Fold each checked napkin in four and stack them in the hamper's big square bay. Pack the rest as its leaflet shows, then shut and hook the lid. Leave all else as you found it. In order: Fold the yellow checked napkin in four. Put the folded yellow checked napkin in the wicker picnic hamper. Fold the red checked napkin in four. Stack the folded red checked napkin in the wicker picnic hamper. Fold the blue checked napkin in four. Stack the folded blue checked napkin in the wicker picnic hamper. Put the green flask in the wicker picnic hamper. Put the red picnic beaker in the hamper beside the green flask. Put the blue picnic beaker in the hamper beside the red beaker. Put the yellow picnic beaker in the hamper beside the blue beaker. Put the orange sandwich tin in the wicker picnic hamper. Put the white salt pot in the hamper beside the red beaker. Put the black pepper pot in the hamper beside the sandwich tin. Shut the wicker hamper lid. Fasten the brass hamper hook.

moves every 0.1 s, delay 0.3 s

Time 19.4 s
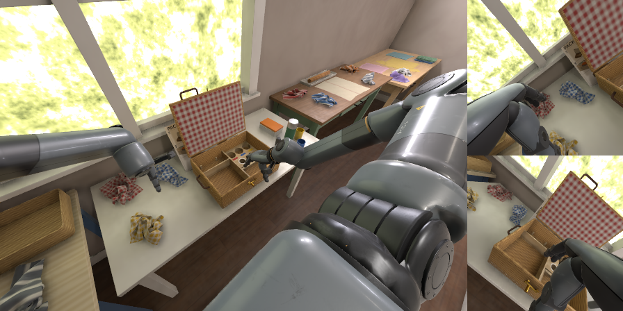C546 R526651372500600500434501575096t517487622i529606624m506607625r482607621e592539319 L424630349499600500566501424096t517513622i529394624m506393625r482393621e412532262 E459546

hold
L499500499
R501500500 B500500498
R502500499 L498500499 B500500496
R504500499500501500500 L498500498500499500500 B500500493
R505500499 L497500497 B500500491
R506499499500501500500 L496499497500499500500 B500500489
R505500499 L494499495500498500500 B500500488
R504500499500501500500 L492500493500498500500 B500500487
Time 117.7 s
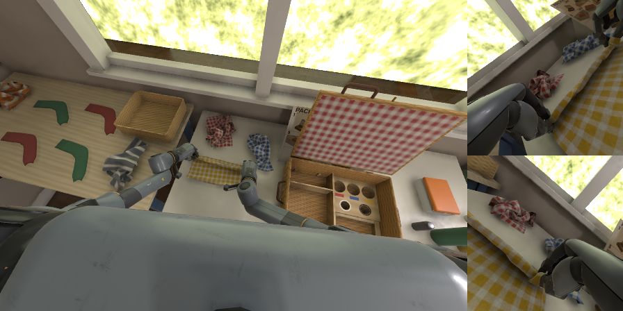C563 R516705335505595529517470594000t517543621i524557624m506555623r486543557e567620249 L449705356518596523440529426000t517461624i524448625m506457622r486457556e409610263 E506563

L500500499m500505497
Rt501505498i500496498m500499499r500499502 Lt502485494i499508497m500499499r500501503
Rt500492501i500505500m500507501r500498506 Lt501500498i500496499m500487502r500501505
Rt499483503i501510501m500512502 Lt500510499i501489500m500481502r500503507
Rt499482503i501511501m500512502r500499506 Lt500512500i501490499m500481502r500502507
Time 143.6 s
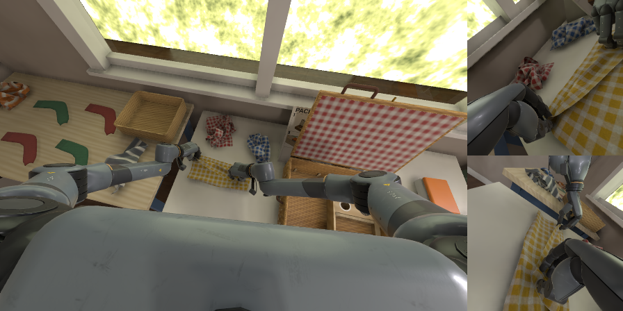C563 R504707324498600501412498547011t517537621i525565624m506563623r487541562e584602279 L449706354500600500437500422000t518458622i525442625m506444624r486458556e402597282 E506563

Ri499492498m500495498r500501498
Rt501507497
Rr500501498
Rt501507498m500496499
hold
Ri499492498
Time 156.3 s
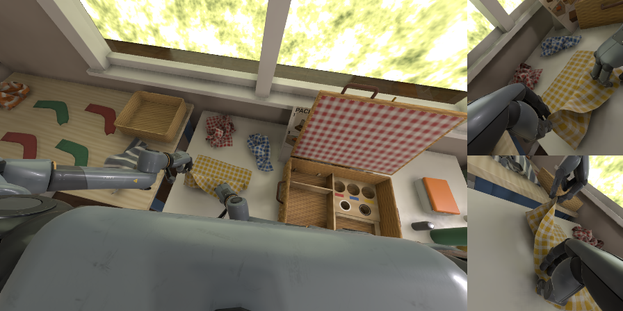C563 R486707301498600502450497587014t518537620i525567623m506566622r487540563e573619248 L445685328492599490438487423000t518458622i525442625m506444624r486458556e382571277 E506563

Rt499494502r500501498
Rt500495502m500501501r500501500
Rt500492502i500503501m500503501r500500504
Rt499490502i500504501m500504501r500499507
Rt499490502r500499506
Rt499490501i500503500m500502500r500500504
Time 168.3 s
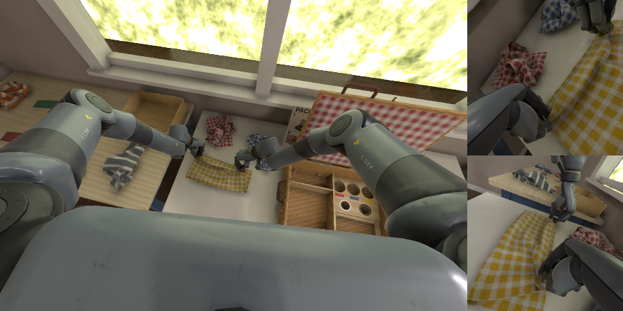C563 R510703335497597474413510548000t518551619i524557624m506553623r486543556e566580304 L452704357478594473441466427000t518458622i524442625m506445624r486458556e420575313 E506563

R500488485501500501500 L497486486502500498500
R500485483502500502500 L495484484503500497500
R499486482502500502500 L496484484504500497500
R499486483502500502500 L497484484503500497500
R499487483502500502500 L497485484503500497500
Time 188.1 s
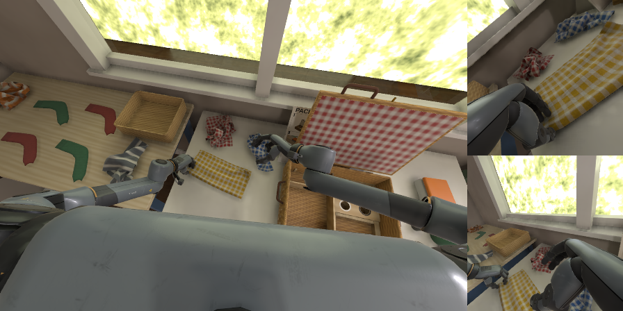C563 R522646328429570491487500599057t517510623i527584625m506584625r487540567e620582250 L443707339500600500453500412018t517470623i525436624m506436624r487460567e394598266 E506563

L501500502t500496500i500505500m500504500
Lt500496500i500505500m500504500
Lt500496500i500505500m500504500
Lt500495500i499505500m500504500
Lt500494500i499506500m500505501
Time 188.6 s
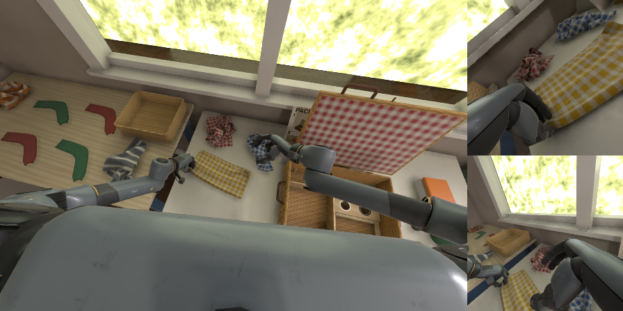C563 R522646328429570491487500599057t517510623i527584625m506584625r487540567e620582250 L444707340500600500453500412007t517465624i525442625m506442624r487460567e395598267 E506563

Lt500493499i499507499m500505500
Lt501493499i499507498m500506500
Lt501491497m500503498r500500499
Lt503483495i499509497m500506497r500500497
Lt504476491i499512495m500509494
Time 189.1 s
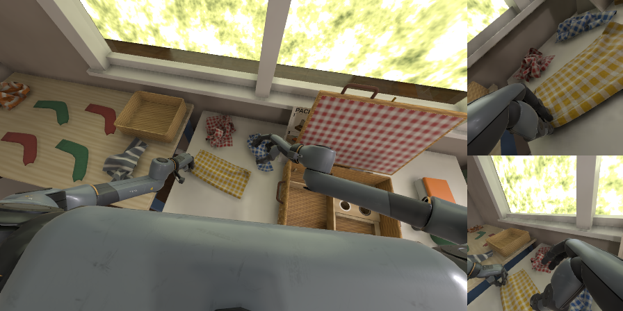C563 R522646328429570491487500599057t517510623i527584625m506584625r487540567e620582251 L444707340500600500453500412000t516463625i524446626m506448625r487460567e395598267 E506563

Lt504475491i499513495r500500497
Lr500500497
Lm500510495r500500497
Lr500500497
Lr500500497
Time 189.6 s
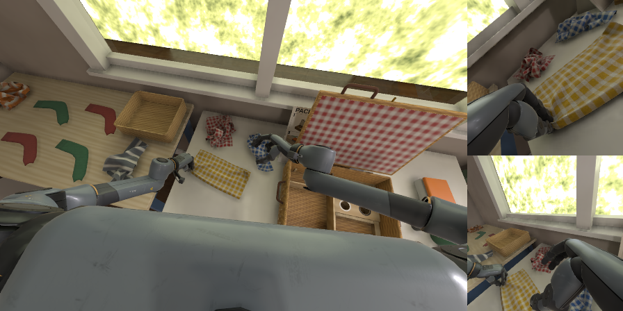C563 R522646328429570491487500599057t517510623i527584625m506584625r487540567e620582251 L444707340500600500453500412000t516462624i524449625m506449625r487460564e395598267 E506563

Lt504475490
Lr500499498
Lr500499498
hold
Lr500499499
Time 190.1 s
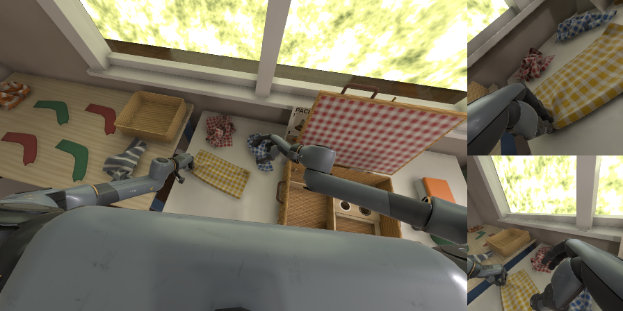C563 R522646328429570491487500599057t517510623i527584625m506584625r487540567e620582251 L444707340500600500453500412000t516462625i524450625m506449625r487460559e395597267 E506563

hold
Lr500499499
L500498500r500499499
L501492499e494492505
L502488499i499512495e491487507
L502486498
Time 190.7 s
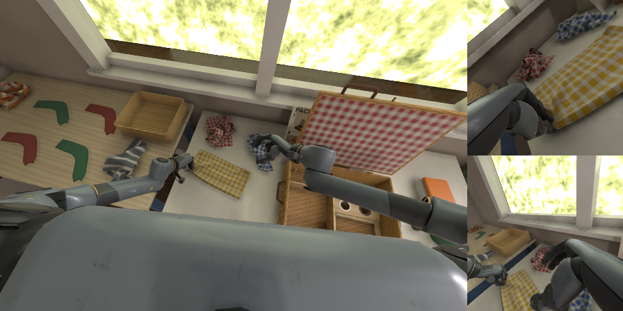C563 R522646328429570491487500599057t517510623i527584625m506584625r487540567e620582251 L444707340500600500453500412000t516461625i524450625m506449625r487458557e395597267 E506563

L503484499501502499500
L504483499503506497500
L504483498505510496500
L503484498505511496500
L503483499505511495500
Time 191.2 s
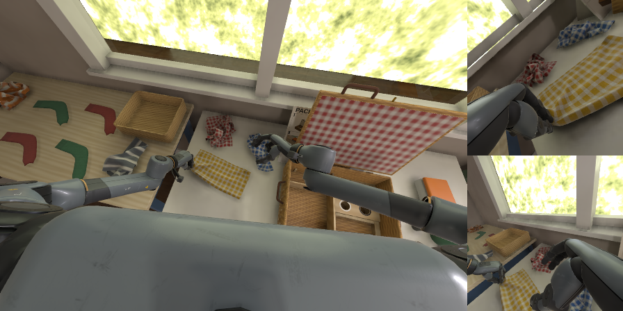C563 R522646328429570491487500599057t517510623i527584625m506584625r487540567e620582250 L445699339501600501451502413000t516461624i524449625m506449625r486457556e390592269 E506563

L504482499505511495500
L504482498505510496500
L505481499505510496500
L505481499505511495500
L505481498505511495500
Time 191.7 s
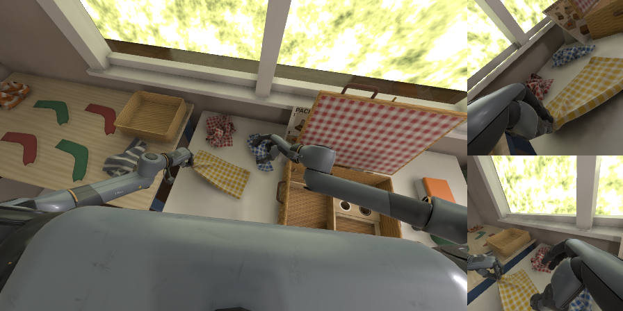C563 R522646328429570491487500599057t517510623i527584625m506584625r487540567e620582250 L448691339510599509436513424000t515461624i524450625m506449625r486457556e388592260 E506563

L506480498505510495500
L507479499505510495500
L505484499503508497500
L503493500501504498500
L501499500
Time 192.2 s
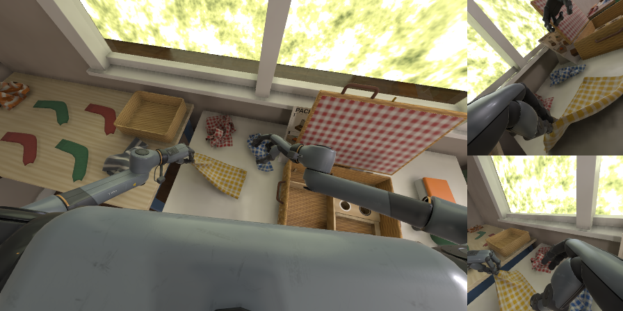C563 R522646328429570491487500599057t517510623i527584625m506584625r487540567e620582250 L451679338521596516423527442000t515461624i524450625m506449625r486457556e387592254 E506563

hold
hold
hold
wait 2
L503491500501504498500
L506481499502507495500
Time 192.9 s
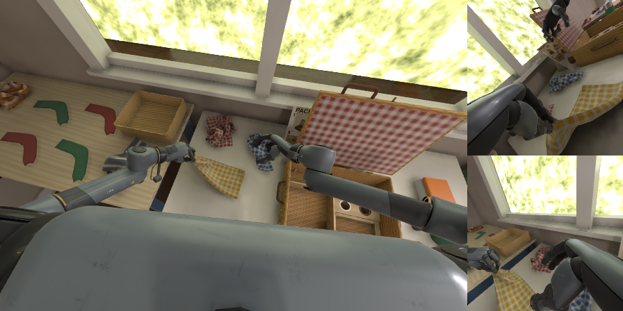C563 R522646328429570491487500599057t517510623i527584625m506584625r487540567e620582250 L452676338525595516421530447000t515461624i524450625m506449625r486457556e386591254 E506563

L507478499503508494500
L507478498503509494500
L506478498502509494500e499499500
L506478499502509494500e499499500
L507478499502509493500e499498502
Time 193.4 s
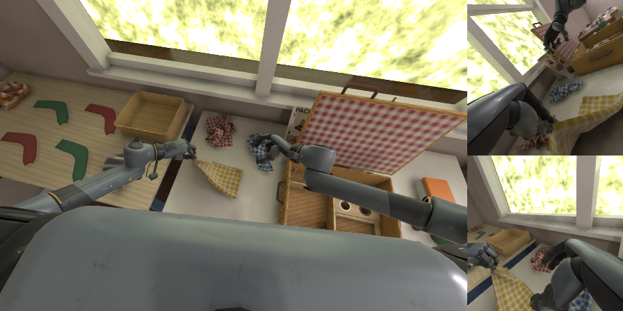C563 R522646328429570491487500599057t517510623i527584625m506584625r487540567e620582250 L455668337533593517418537456000t515461624i524451625m506450625r486457556e385590253 E506563

L506478499503509493500
L506478499503508494500
L507477499502508494500
L507477500502509494500
L506477500502509494500
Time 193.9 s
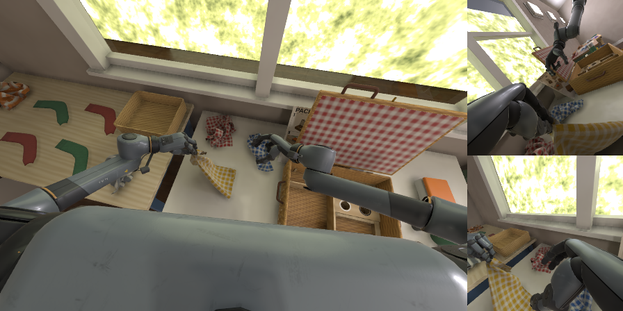C563 R522646328429570491487500599057t517510623i527584625m506584625r487540567e620582250 L459656337546588514417548472000t514461624i524451624m506449625r486457556e384588254 E506563

L505477500501509493500
L506477500501509492500
L506477501500510492500
L506476502500510492500
L506477502500510492500
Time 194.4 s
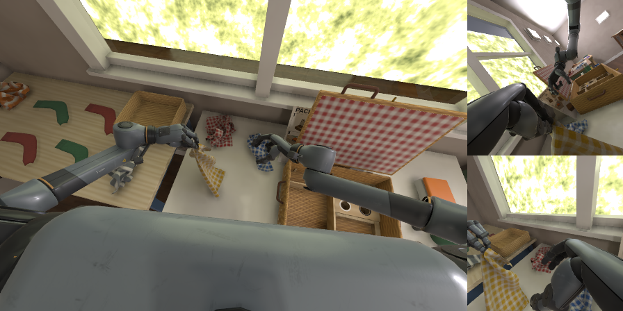C563 R522646328429570491487500599057t517510623i527584625m506584625r487540567e620582250 L463642336558581509420559487000t514461624i524452624m506450625r486457556e384586258 E506563

L506477502500509492500
L507476502500509492500
L507476503499510492500
L507476503499510492500
L506477503500509492500
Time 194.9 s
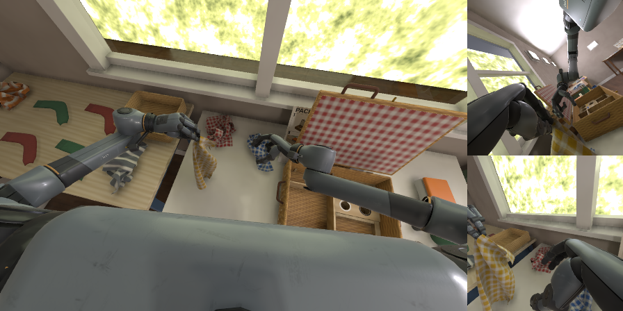C563 R522646328429570491487500599057t517510623i527584625m506584625r487540567e620582250 L466629337570571497429570502000t514461624i524452624m506450625r486457556e385587264 E506563

L503486502
L501495500500502499500
hold
hold
hold
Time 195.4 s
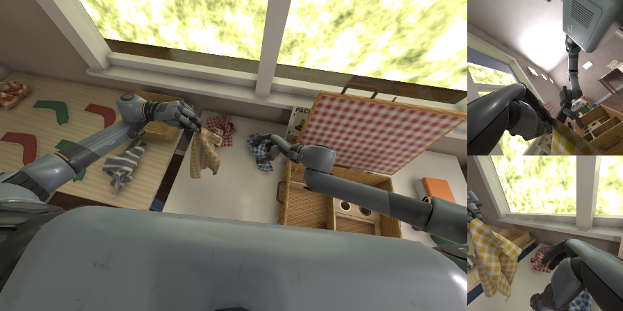C563 R522646328429570491487500599057t517510623i527584625m506584625r487540567e620582250 L469618338577562487439578511000t514462624i523453624m506450625r486457556e388587272 E506563

hold
L501501501
hold
hold
hold
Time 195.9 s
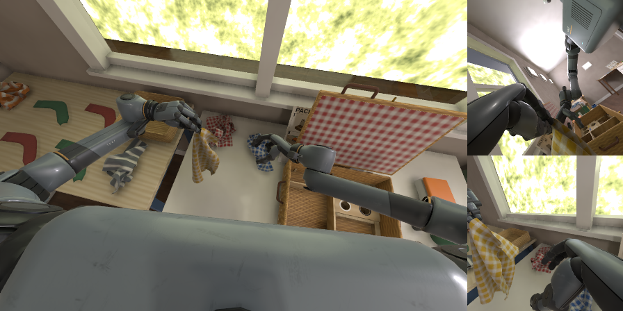C563 R522646328429570491487500599057t517510623i527584625m506584625r487540567e620582250 L469618338577563486438578511000t514462624i523453624m506450625r486457556e388587272 E506563

hold
hold
hold
hold
hold
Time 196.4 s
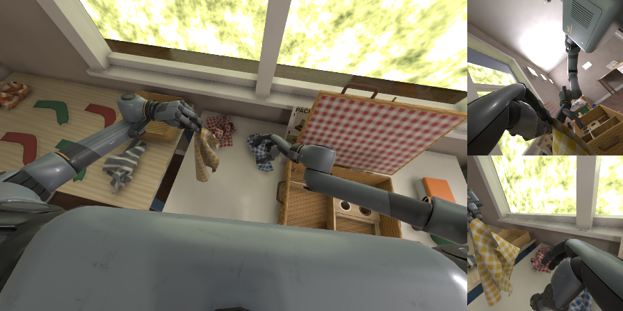C563 R522646328429570491487500599057t517510623i527584625m506584625r487540567e620582250 L470618338577563486438578511000t514462624i523453624m506450625r486457556e389587272 E506563

hold
hold
hold
hold
hold
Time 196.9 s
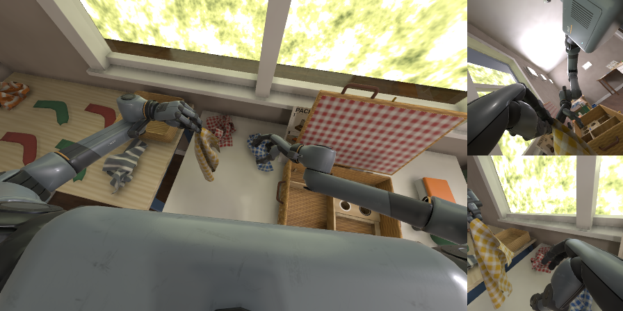C563 R522646328429570491487500599057t517510623i527584625m506584625r487540567e620582250 L470618338577563486438578511000t514462624i523453624m506450625r486457556e389587272 E506563

hold
hold
hold
hold
hold
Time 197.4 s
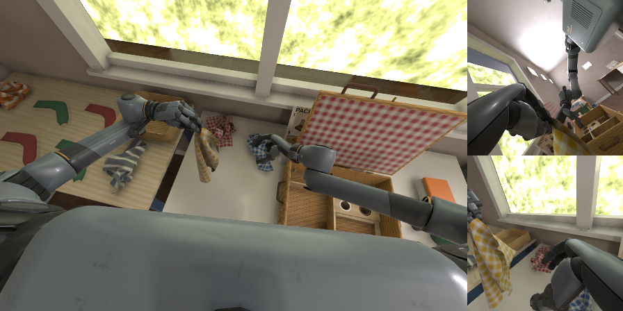C563 R522646328429570491487500599057t517510623i527584625m506584625r487540567e620582250 L470618338577563486438578511000t514462624i523453624m506450625r486457556e389587272 E506563

hold
hold
hold
hold
hold
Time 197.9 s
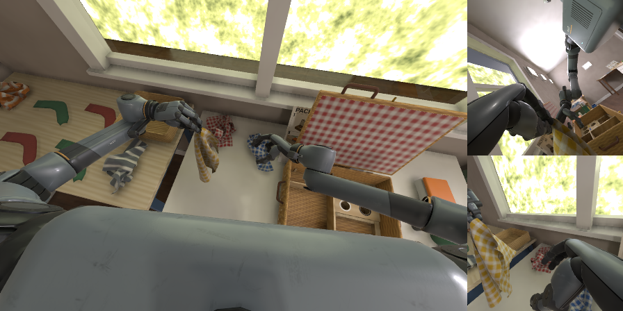C563 R522646328429570491487500599057t517510623i527584625m506584625r487540567e620582250 L470618338577563486438578511000t514462624i523453624m506450625r486457556e389587272 E506563

hold
hold
hold
hold
hold
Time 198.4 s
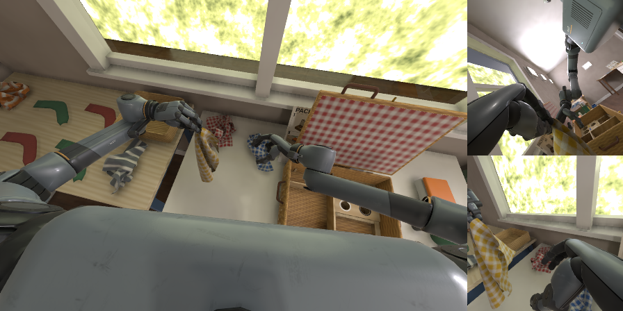C563 R522646328429570491487500599057t517510623i527584625m506584625r487540567e620582250 L470618338577563486438578511000t514462624i523453624m506450625r486457556e389587272 E506563

hold
hold
hold
hold
hold
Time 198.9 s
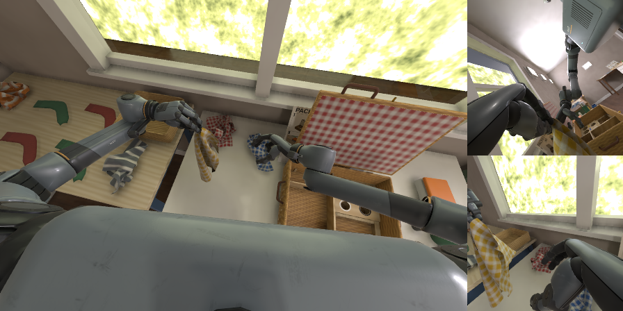C563 R522646328429570491487500599057t517510623i527584625m506584625r487540567e620582250 L470618338577563486438578511000t514462624i523453624m506450625r486457556e389587272 E506563

hold
hold
hold
hold
hold
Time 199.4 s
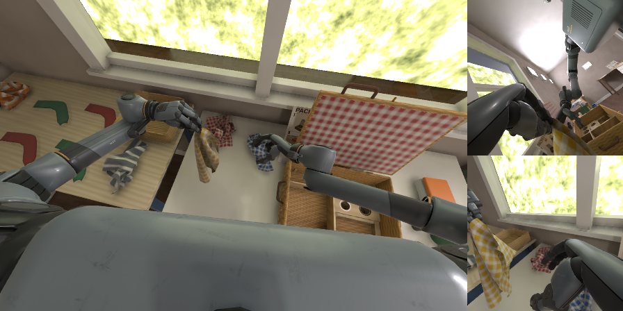C563 R522646328429570491487500599057t517510623i527584625m506584625r487540567e620582250 L470618338577563486438578511000t514462624i523453624m506450625r486457556e389587272 E506563

hold
hold
hold
hold
hold
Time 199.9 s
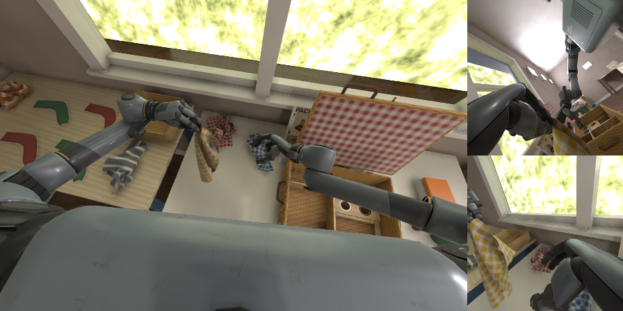C563 R522646328429570491487500599057t517510623i527584625m506584625r487540567e620582250 L470618338577563486438578511000t514462624i523453624m506450625r486457556e389587272 E506563

hold
hold
hold
hold
hold
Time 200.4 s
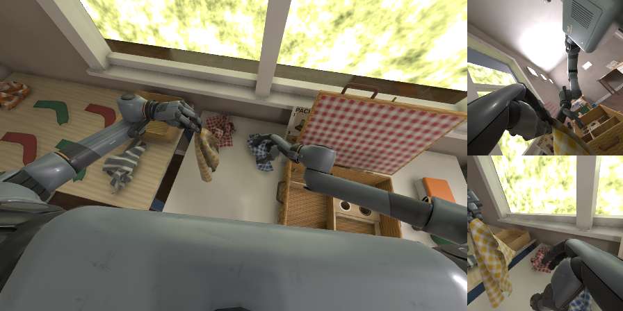C563 R522646328429570491487500599057t517510623i527584625m506584625r487540567e620582250 L470618338577563486438578511000t514462624i523453624m506450625r486457556e389587272 E506563

hold
hold
hold
hold
R498499501t500503500i500498500m500498500 L501499498500494500500
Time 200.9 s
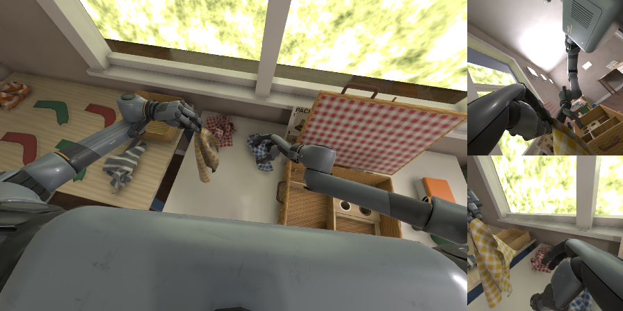C563 R522646328429570491487500599057t517510623i527584625m506584625r487540567e620582250 L470618338577563486438578511000t514462624i523453624m506450625r486457556e389587272 E506563

R497497502t500505500i499492500m500492500 L502498497500489500500
R496496502t500505500i499490500m500489500 L501497496500487501500
R496496502t500505500i500495500m500495500 L501497496499486501500
R496497502t500504500i500496500m500496500 L502498497499486501500
R497497503t500504500 L503498497500487501500
R497497503t500503500 L502497497500487501500
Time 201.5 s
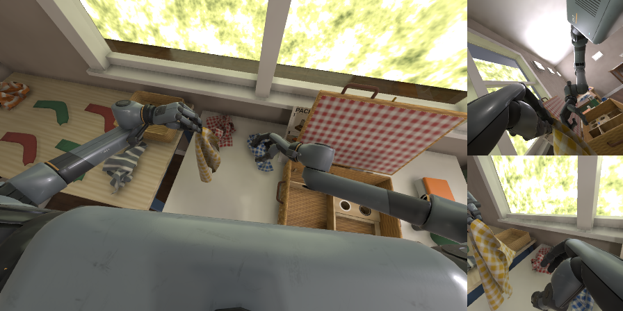C563 R521645329429570491487500599045t517515623i526576625m506576625r487540567e619582251 L470618337577563498437577501000t514462624i524453624m506450625r486457556e386587266 E506563

R496497503i500498500m500498499r500500499 L502497497500487501500
R496497502t501507499i500496499m500496499r500500497 L502498497500487501500
R496497502t500501500i500499500m500499500r500500499 L503498497499487501500
R496497503i500501500m500501500r500500501 L503498497499487501500
R497497503 L503498497500487501500
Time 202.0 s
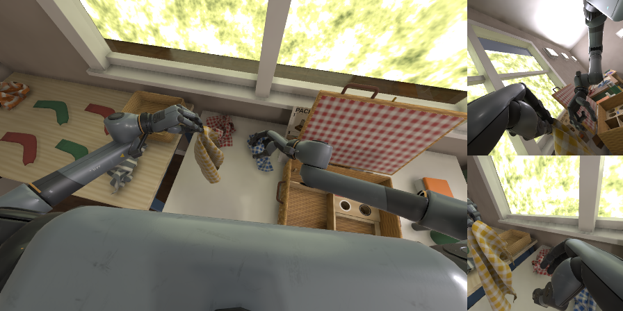C563 R519643331429570491487500599037t517519623i526573625m506573624r487540567e619582253 L471617336574565517437576484000t514461624i524452624m506450625r486457556e382586252 E506563

R497497503 L503497497500486501500
R496496503i500501500 L503497497500486501500
R496496502 L503498497500487501500
R497497502 L503498497500487501500
R497497503e499498505 L503497497500487501500
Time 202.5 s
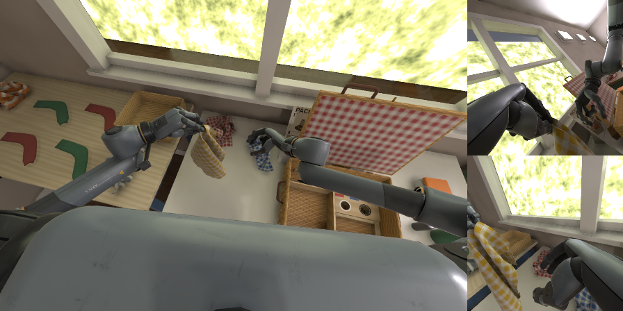C563 R517641332429570491487500599036t517520623i526573625m506573624r487540567e618582255 L472615335566567534442574467000t514461624i524451624m506450625r486457556e383587240 E506563

R497497503e499498506 L503497497500487501500
R496497503e499500504 L503498498500487501500
R496497502e498501504 L503498498499487501500
R496496503e499500504 L503497497499487501500
R497497503e499500504 L503497497500487501500
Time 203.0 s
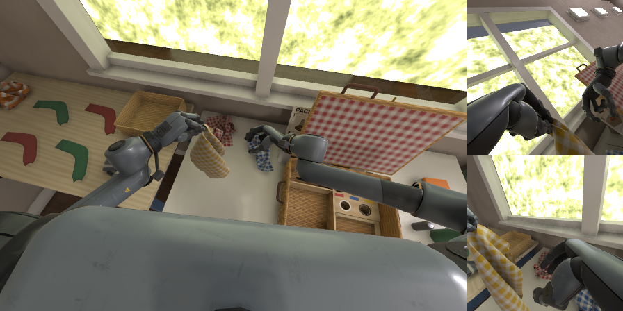C563 R515640334429570491487500599036t517520623i526573625m506573624r487540567e618581258 L473614334554568549450573453000t515461624i524451625m506450624r486457556e388590228 E506563

R498498501e499500502 L502498499500492501500
hold
hold
hold
hold
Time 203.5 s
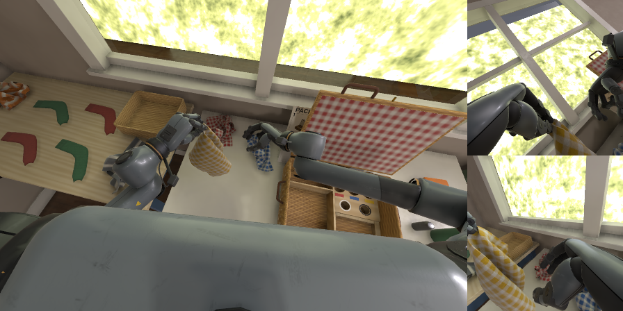C563 R513638335429570491487500599036t517520623i526573625m506573624r487540567e617581260 L474613334542570558459572443000t515461624i524450625m506450624r486457556e395596219 E506563

hold
hold
hold
hold
hold
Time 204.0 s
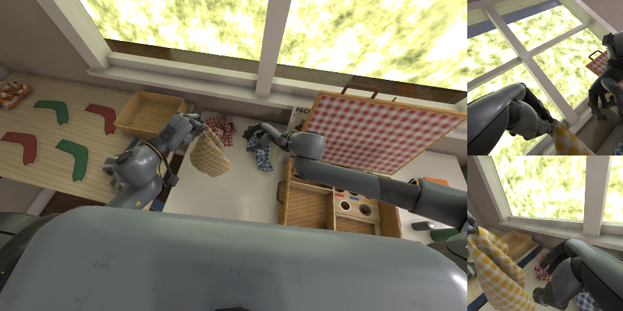C563 R513638335429570491487500599036t517520623i526573625m506573624r487540567e617581260 L474613334542570558459572443000t515461624i524450625m506450624r486457556e395596219 E506563

hold
hold
hold
hold
hold
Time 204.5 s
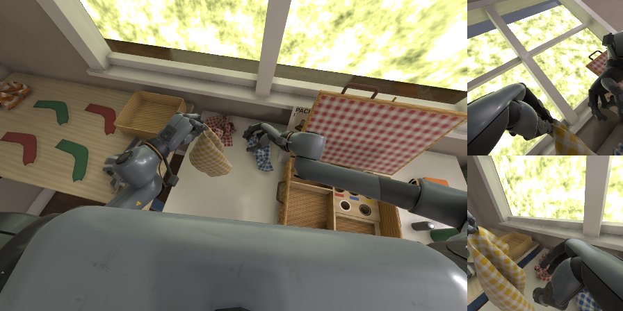C563 R513638335429570491487500599036t517520623i526573625m506573624r487540567e617581260 L474613334542570558459572443000t515461624i524450625m506450624r486457556e396596219 E506563

hold
hold
hold
hold
hold
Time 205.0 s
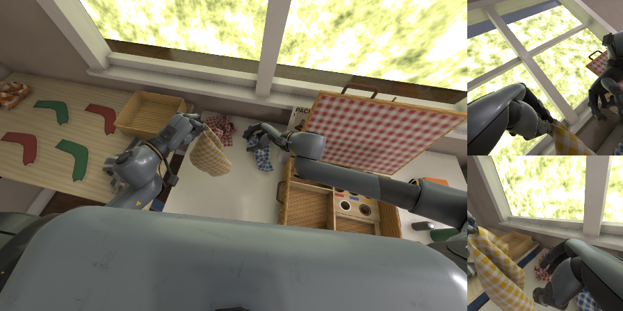C563 R513638335429570491487500599036t517520623i526573625m506573624r487540567e617581260 L474613334542570558459572443000t515461624i524450625m506450624r486457556e395596219 E506563

hold
hold
hold
hold
hold
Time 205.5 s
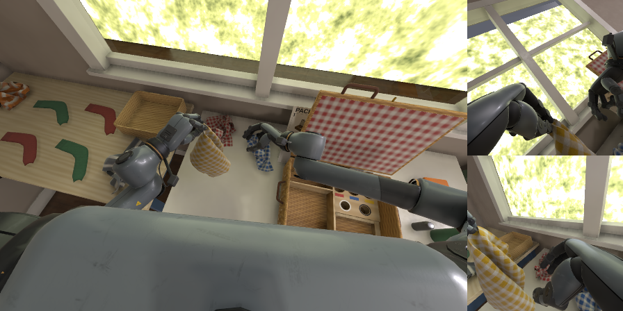C563 R513638335429570491487500599036t517520623i526573625m506573624r487540567e617581260 L474613334542570558459572443000t515461624i524450625m506450624r486457556e395596219 E506563

hold
hold
hold
hold
hold
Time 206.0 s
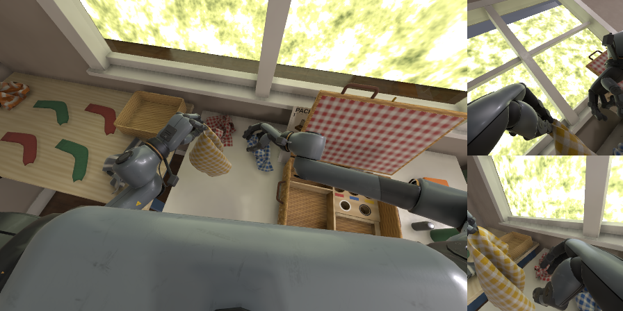C563 R513638335429570491487500599036t517520623i526573625m506573624r487540567e617581260 L474613334542570558459572443000t515461624i524450625m506450624r486457556e395596219 E506563

hold
hold
hold
hold
hold
hold
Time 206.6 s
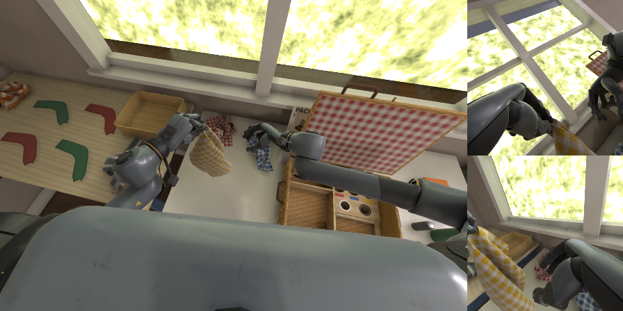C563 R513638335429570491487500599036t517520623i526573625m506573624r487540567e617581260 L474613334542570558459572443000t515461624i524450625m506450624r486457556e395596219 E506563

hold
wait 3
R498498500t500504500i500495500m500496500 L499501501501506499500
R497496499 L498502502501512499500
R495496499t500504500m500496500 L496503504500513499500
R495496500t500503500m500499500r500500499 L496503505500513499500
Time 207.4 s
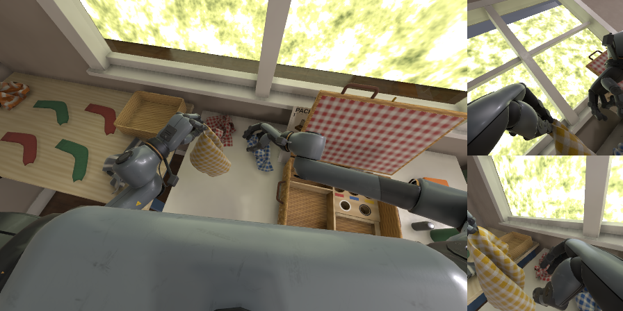C563 R513638335429570491487500599036t517520623i526573625m506573624r487540567e617581260 L474613334542570558459572443000t515461624i524450625m506450624r486457556e395596219 E506563

R495495500t501511498i500495499m500496499r500500497 L497503504500514499500
R496495499t500499500i500499500m500500501r500500499 L498502503501514498500
R496495498t500505499i500496499m500496499r500500499 L498502503501514498500
R496495499t499496501i500502501m500501501r500500502 L497502504500514499500
R496495499 L497503504500513499500e494496523
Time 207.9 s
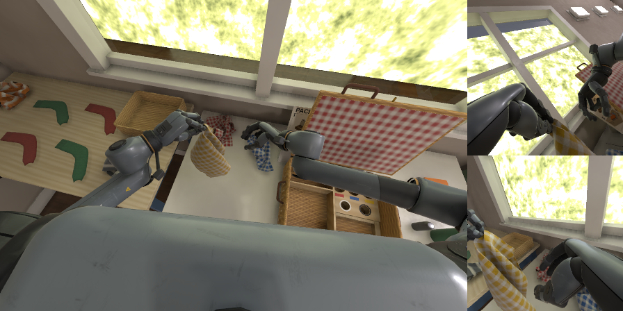C563 R512636335429570491487500599027t517525623i525568625m506569624r487540567e617582260 L474615335555568548449573454000t515461624i524451625m506450625r486457556e387590230 E506563

R495496499 L497503505500513499500e497499522
R495496499i500501500m500501500 L497503504501514499500e498498524
R496495499 L497502504501514499500
R496495499 L498502504500514499500
R496496499 L498502504500514499500
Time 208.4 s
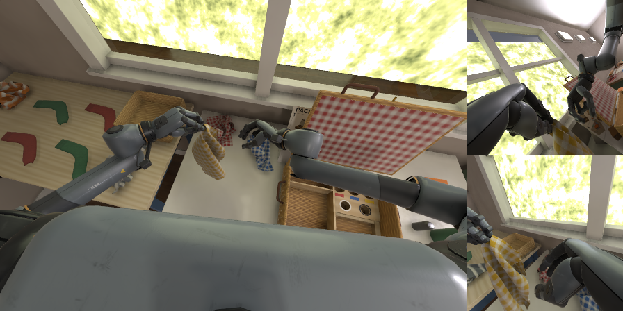C563 R509633334429570491487500599025t517526623i525568625m506568625r487540567e617582261 L472616337568566531441575471000t514461624i524451624m506450625r486457556e383587242 E506563

R496496499 L497502504500513498500
R496495499 L497502504500513498500
R496495498 L498502504501514499500
R496495498 L498503505501514499500
R496495499 L499503505500513499500
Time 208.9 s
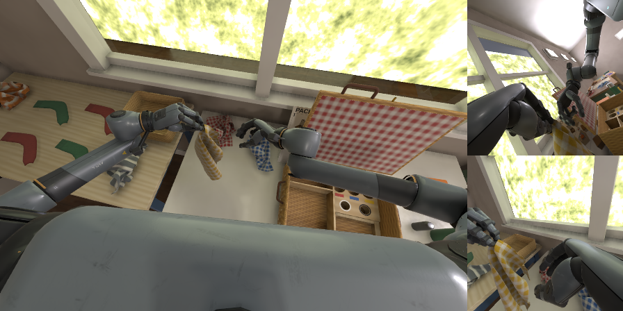C563 R507631334429570491487500599026t516526623i525568625m506568625r487540567e616582262 L471617338576564513437577488000t514461624i524452624m506450625r486457556e383587256 E506563

R496496500 L499502504500512499500
L499501502500508500500
R499499499
hold
L500499499
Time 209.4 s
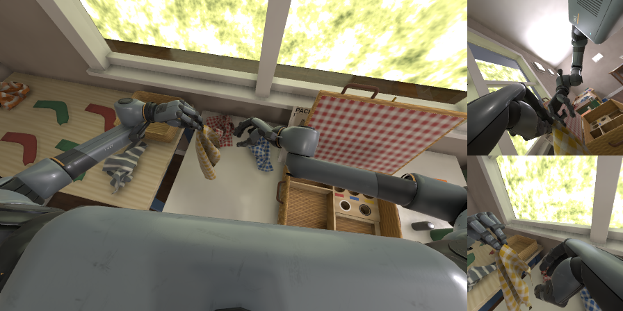C563 R504629333429570491487500599026t516526623i525568625m506568625r487540567e615582263 L470618340578562494438578505000t514461624i524452624m506449625r486457556e388587270 E506563

hold
hold
R500500501
R500500501
hold
